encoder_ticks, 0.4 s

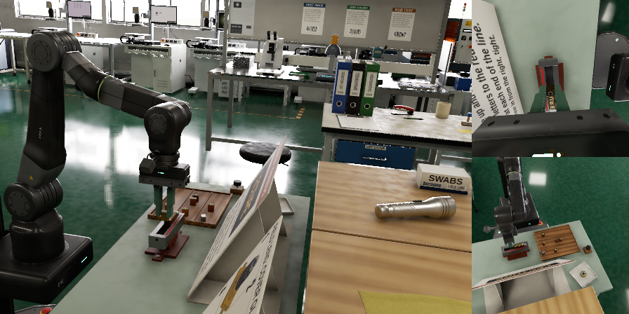R joints 7 21 81 0 78 84, 501 -121 108, 0 0 -100, -100 1 0, 16. Torso joints 255. Camera 833 -1041 577, -17 93 -32, 98 19 6
2128,2289,2964,2045,2937,3000,16,255

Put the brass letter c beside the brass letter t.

2129,2293,2973,2050,2924,2997,12,255
